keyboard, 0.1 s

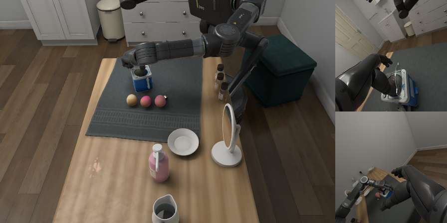R -166 432 1118, 44 36 -82, -88 0 -47, 96, tips 15 -12 123, 21 106 124, 4 106 125, -13 107 122, -28 104 102. L -145 672 881, -7 97 22, 59 22 -78, 76, tips 16 -2 124, 23 -95 126, 6 -92 125, -10 -40 66, -21 -39 60. Camera 751, -1 73 68, 100 2 0

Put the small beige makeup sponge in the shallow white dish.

L> r2 x4 thumb 0 -1 0 index 0 -3 0 ring 0 0 -1
